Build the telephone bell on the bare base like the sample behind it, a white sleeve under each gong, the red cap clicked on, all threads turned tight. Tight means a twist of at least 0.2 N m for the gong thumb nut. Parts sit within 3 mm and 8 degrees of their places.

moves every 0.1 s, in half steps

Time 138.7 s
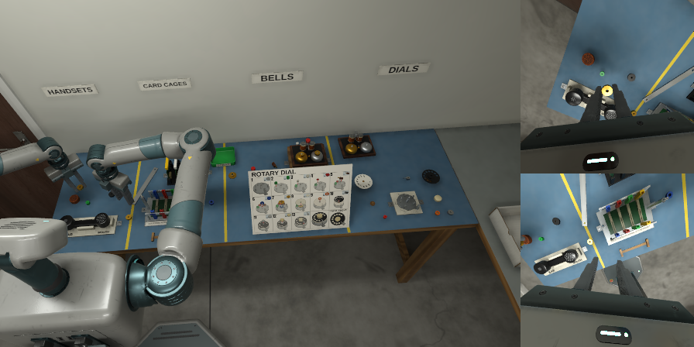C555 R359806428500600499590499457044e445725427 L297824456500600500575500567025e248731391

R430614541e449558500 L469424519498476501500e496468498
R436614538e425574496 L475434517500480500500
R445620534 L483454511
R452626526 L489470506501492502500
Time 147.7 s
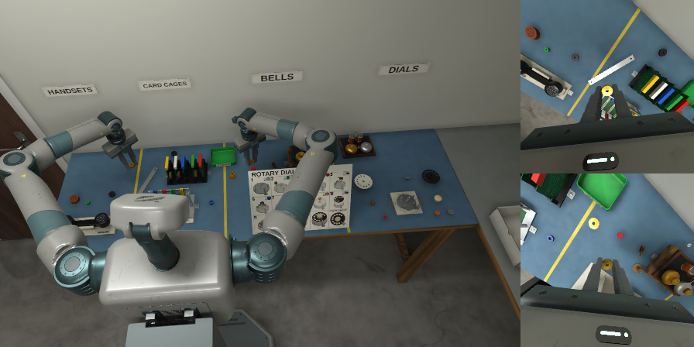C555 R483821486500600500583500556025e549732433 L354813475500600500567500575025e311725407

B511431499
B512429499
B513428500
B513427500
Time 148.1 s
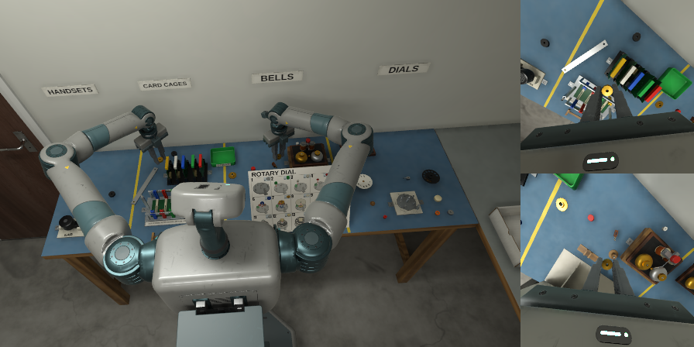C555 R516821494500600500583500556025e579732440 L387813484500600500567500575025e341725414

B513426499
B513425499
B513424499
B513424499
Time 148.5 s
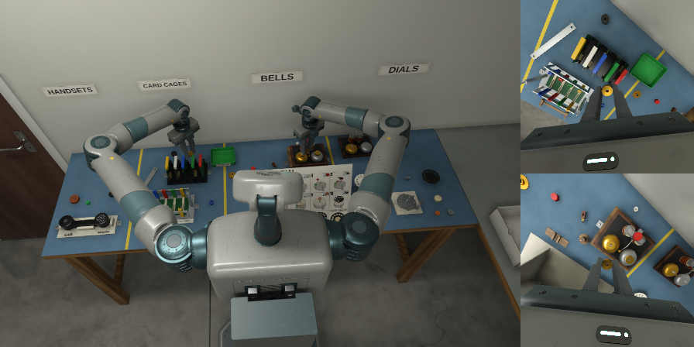C555 R548821502500600500583500556025e611732447 L419813492500600500567500574025e373725422

B513425499
B513426500
B513426500
B512427499
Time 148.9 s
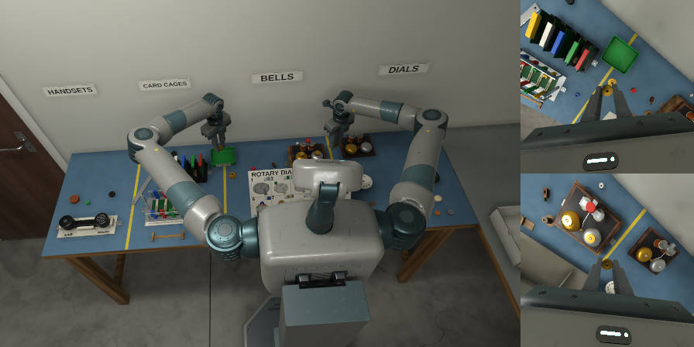C555 R580821509500600500583500556025e643732455 L451813500499600500567500574025e405725430

B512429499
R500498497 B512431499
B512433499
B511435499
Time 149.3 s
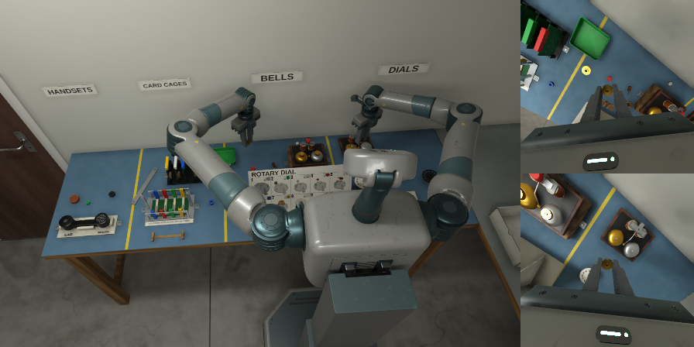C555 R610821516500600500583500556025e673732462 L481813507499600500567500574025e434725438

B510438500
B510441500
B510444499
B509446499
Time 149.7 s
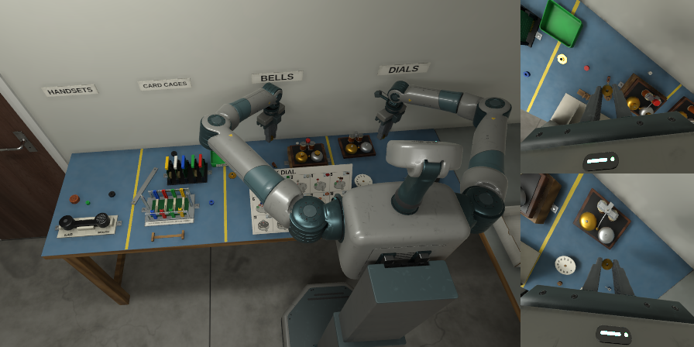C555 R636821522500600500583500555025e698732468 L507813513499600500567500574025e460725444

B509450500
B508454500
B507458499
B506462499
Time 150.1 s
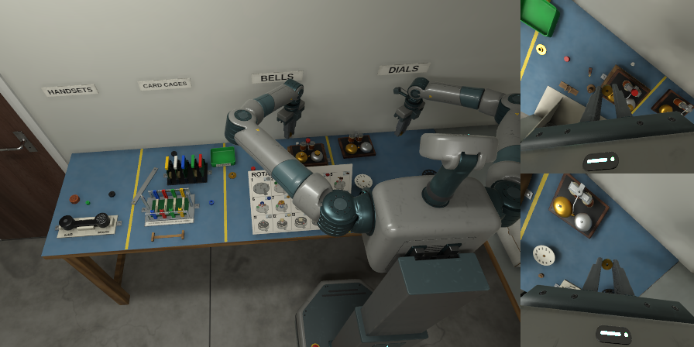C555 R656821527500600500583500555025e718732472 L527813518499600500567500574025e480725449

B506467500
B506471500
B505475500
B503480500
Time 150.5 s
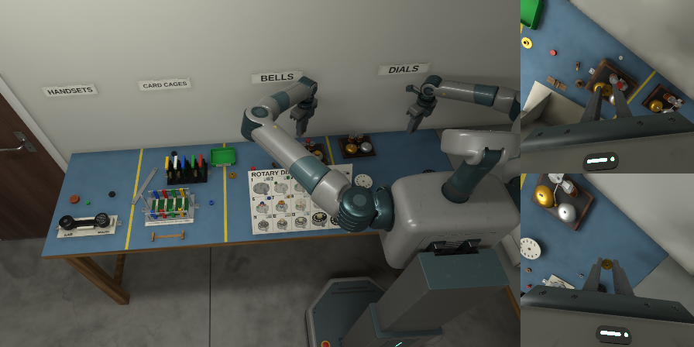C555 R669821530500600500583500555025e731732475 L540813521499600500567500574025e493725452

B502485500
B502489500
B501494500
hold
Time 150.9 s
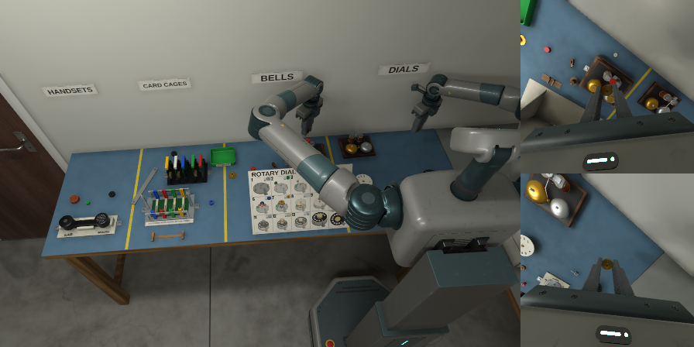C555 R674821531500600500583500555025e736732476 L545813522499600500567500574025e498725453

hold
hold
hold
hold
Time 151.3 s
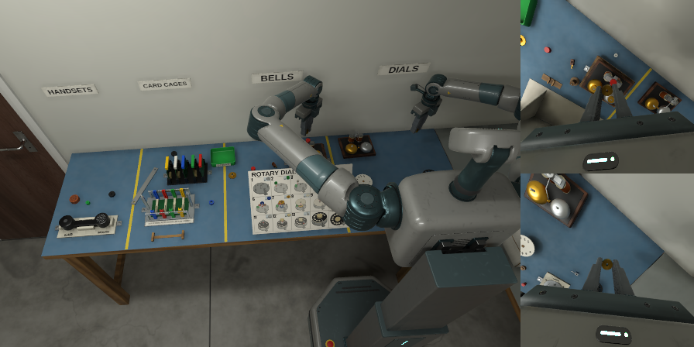C555 R673821531500600500583500555025e736732476 L544813522500600500567500574025e498725453

hold
L514502499500492500500
L526506500500484500500
L545514502500474500500
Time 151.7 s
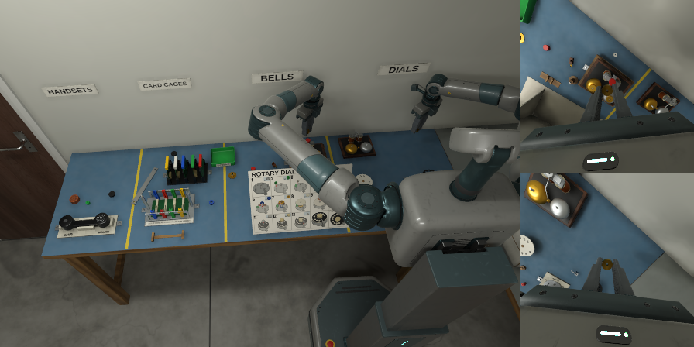C555 R674821531500600500583500555025e736732476 L546814522500600500565500576025e498726454

L559518504500464500500
L571522505500458500500
L576522506502454499500
L579524506503452500500
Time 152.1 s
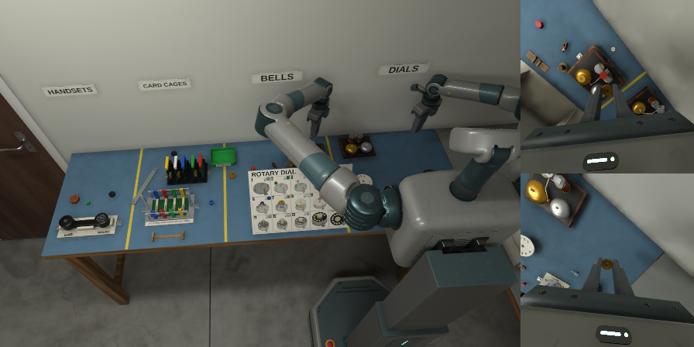C555 R674821531500600500583500555025e736732476 L556817523500600500546500589025e505728459

L579524506502452499500
L578526504500452500500
L576524506502452499500
L577524507502452499500e564514538
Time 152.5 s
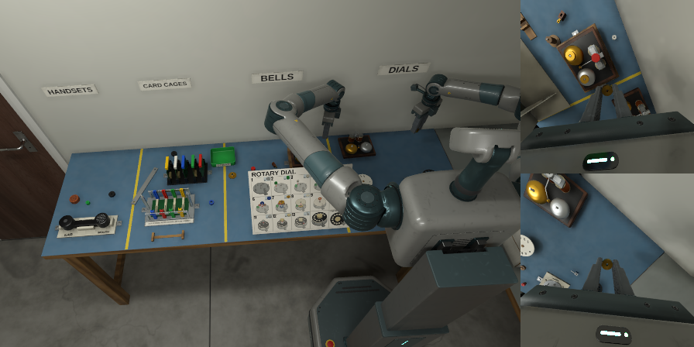C555 R674821531500600500583500555025e736732476 L569822525500600500520500598025e513730465

L579526506502452499500e564514536
L578526504500452500500e570516536
L578526504500452500500e566526531
L576526506502452499500e569524532
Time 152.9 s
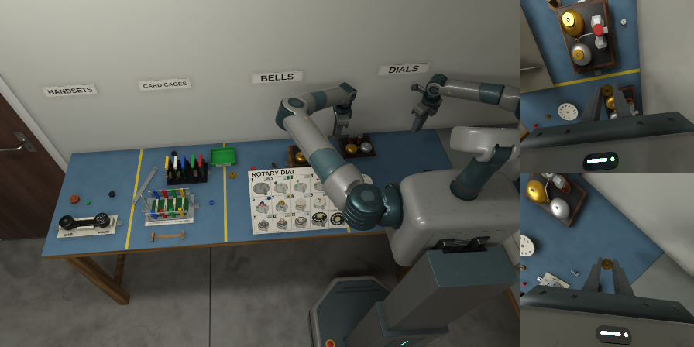C555 R674821531500600500583500555025e736732476 L582826526500600500493500600025e523732470

L575528507502452499500e569526529
L575530507502452499500e570528526
L573534505502452499500
L567534503503454500500
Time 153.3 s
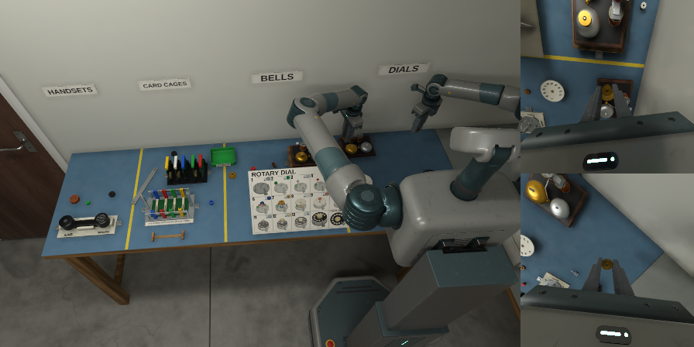C555 R674821531500600500583500555025e736732476 L595832527500600500466500594025e534736474

L559534504503458500500
L542536502500466500500
L528536500500476500500
L514532499500486500500
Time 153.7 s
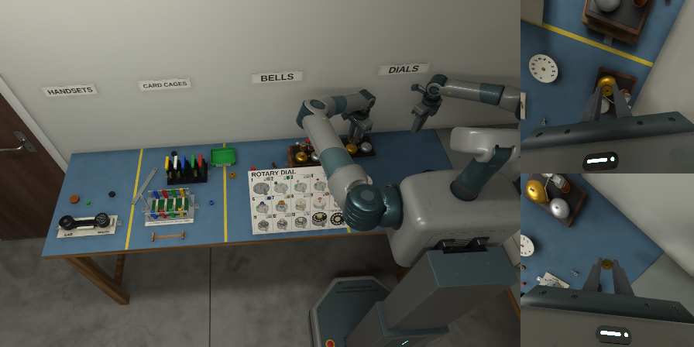C555 R674821531500600500583500555025e736732476 L603838528500600500446500584025e542741476

L503526497
L499516498
hold
hold
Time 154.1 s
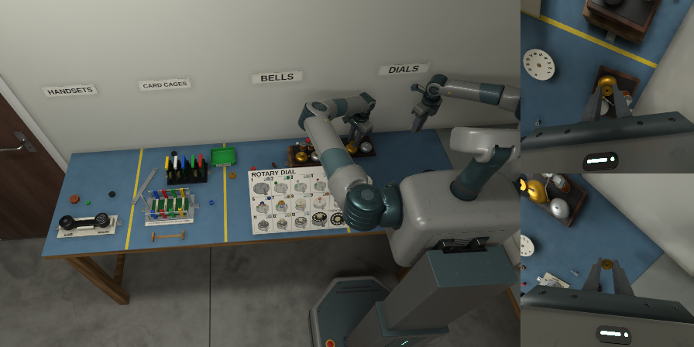C555 R674821531500600500583500555025e736732476 L604842528499600500444500583025e543743476

hold
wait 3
L496498495
L495498497
hold
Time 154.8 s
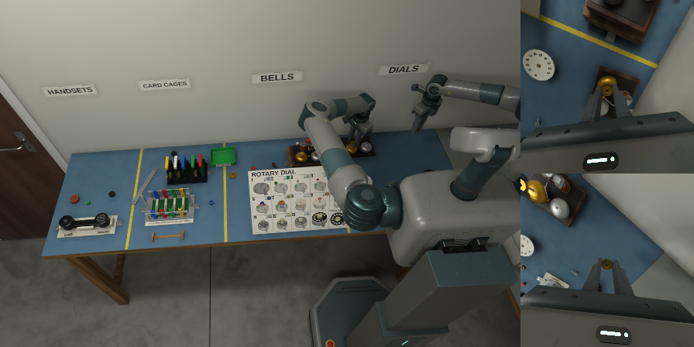C555 R674821531500600500583500555025e736732476 L604842528499600500444500583025e543743476

hold
hold
L503498500
L505498503500498500500
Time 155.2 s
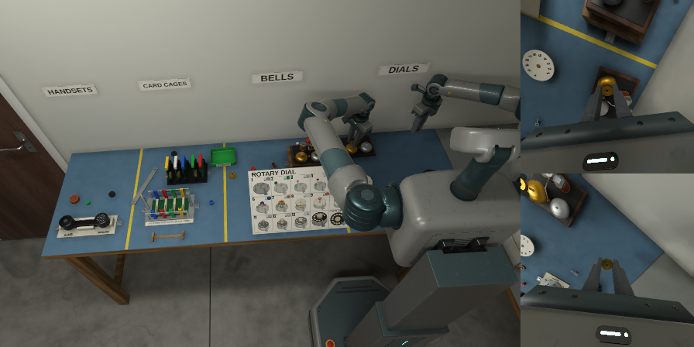C555 R674821531500600500583500555025e736732476 L603842528499600500444500583025e543743476

L505502503
L501506502
L499506498
hold
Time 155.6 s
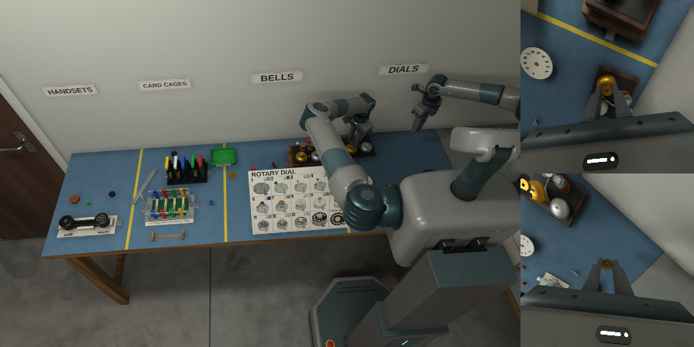C555 R674821531500600500583500555025e736732476 L604843529499600500444500583025e545744476

L497500497
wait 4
L500500497
hold
L500504497
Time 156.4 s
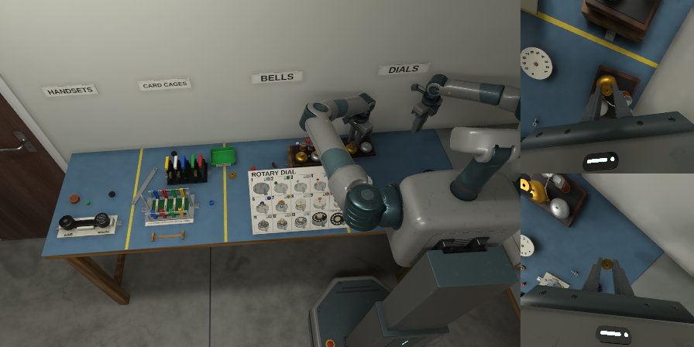C555 R674821531500600500583500555025e736732476 L604844529499600500443500583025e545745476

L500504497
L500506497
L500506497
hold
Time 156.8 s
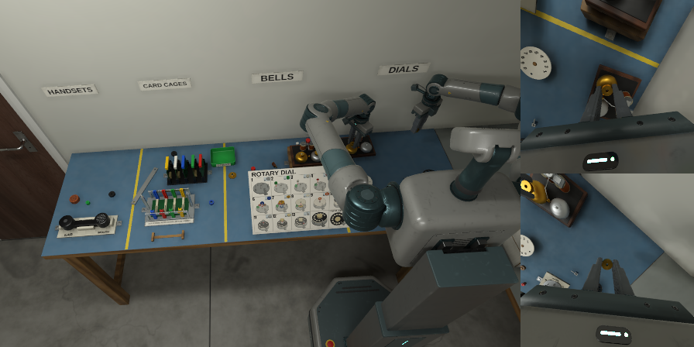C555 R674821531500600500583500555025e736732476 L604845529499600500443500582025e545746476

hold
hold
L497498497
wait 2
L497504497
L499508498
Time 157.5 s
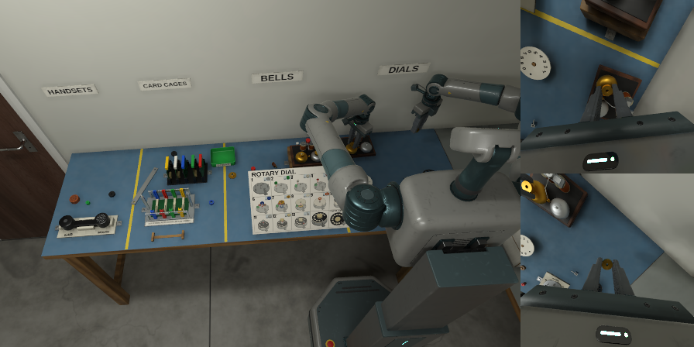C555 R674821531500600500583500555025e736732476 L604845529499600500444500583025e545746476

L499508498
hold
hold
hold
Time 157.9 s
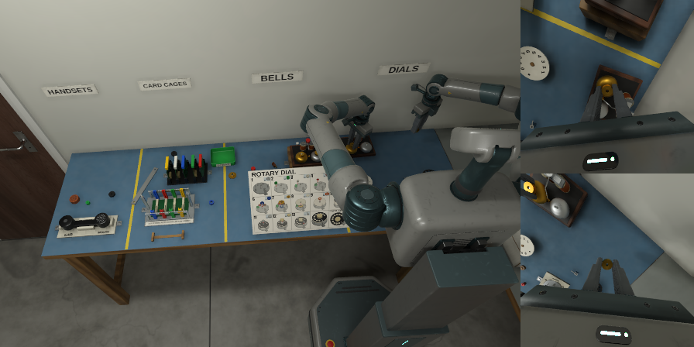C555 R674821531500600500583500555025e736732476 L604847529499600500444500583025e546747476

L499498498500546500500
L499498498500592500500
L497498497500628500500
L497498497500638500500
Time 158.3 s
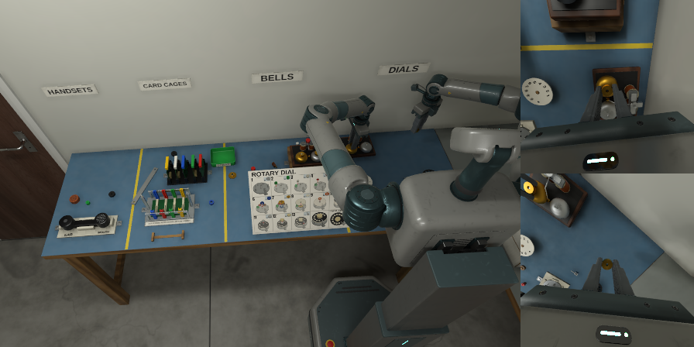C555 R674821531500600500583500555025e736732476 L604847529499600500489500599025e545747476

L499498498500642500500
L499498498500642500500
L499498498500644500500
L499500498498644501500
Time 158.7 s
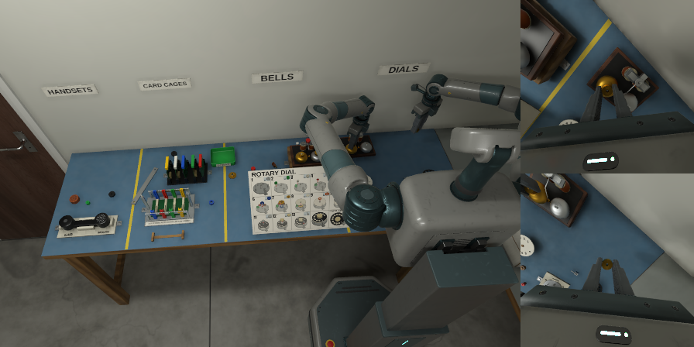C555 R674821531500600500583500555025e736732476 L604847529500600500565500576025e545747476

L499498498498644501500
L499498498498642501500
L499498498498642501500e508498501
L499498498500642500500
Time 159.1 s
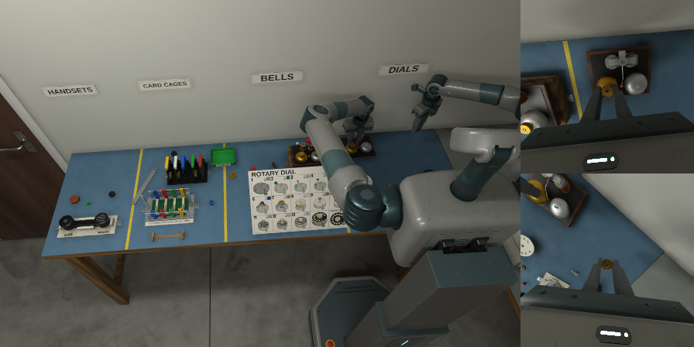C555 R674821531500600500583500555025e736732476 L604847529500600500600500505025e545747476

L499498498500644500500
L499498498501636502500
L499498498501598502500
L499500498500554500511
